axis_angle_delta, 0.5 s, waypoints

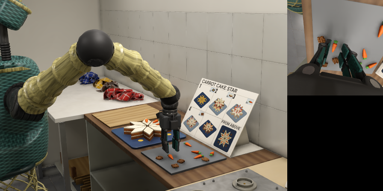R 582 -499 62, 0 1 -100, 98 -21 0, 34. Base. Camera -272 -1744 677, 49 84 -25, 86 -51 -4

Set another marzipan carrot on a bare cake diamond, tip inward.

position: -0.2 -1.0 -0.3; rotation: -0.91 0.29 0.30 0.6
base: 0.0 0.0 0.0
